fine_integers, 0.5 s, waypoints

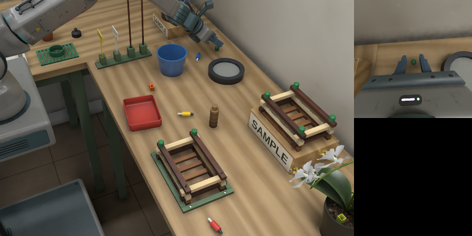R 837 103 43, 74 -2 -68, -2 -100 1, 34. Base. Camera 129 -933 828, 34 64 -69, 89 -46 1
83694,10253,4261,28589,-274,12584,3396,0,0,0

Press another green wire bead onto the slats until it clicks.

83785,10194,1785,28584,-289,12604,3396,-1,0,0
